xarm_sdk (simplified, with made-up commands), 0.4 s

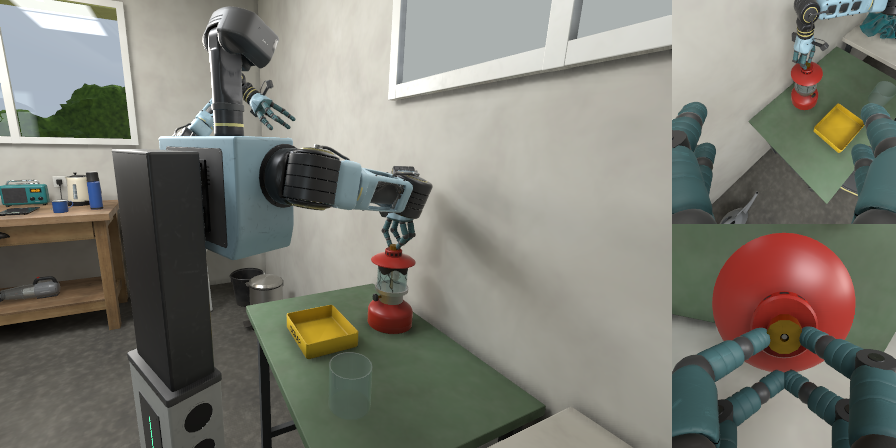R 594 -100 285, 0 1 -100, 16 99 1, 19, tips 18 -17 130, 19 18 131, -19 5 126, -19 -5 126. L 468 341 675, 35 -71 -62, -92 -39 -8, 112, tips 19 66 131, 19 -66 131, -19 -66 131, -19 66 131. Base. Camera -348 -670 600, 72 65 -23, 67 -74 2
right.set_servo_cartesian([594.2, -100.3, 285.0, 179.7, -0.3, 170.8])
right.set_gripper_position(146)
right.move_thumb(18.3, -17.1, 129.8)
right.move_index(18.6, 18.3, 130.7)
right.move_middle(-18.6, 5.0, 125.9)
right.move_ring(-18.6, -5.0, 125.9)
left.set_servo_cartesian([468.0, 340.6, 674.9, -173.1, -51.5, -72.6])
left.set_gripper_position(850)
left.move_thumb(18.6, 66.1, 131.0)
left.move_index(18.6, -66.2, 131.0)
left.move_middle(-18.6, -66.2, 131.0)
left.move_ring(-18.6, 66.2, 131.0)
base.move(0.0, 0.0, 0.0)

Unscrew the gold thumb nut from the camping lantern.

right.set_servo_cartesian([594.5, -92.9, 281.9, 179.7, 0.0, 191.2])
right.set_gripper_position(30)
right.move_thumb(18.4, 7.4, 117.9)
right.move_index(18.6, -18.9, 108.5)
right.move_middle(-18.6, -16.7, 111.6)
right.move_ring(-18.6, 16.7, 111.6)
left.set_servo_cartesian([468.9, 340.7, 674.6, -173.1, -51.4, -72.5])
base.move(-0.1, 0.3, 0.0)
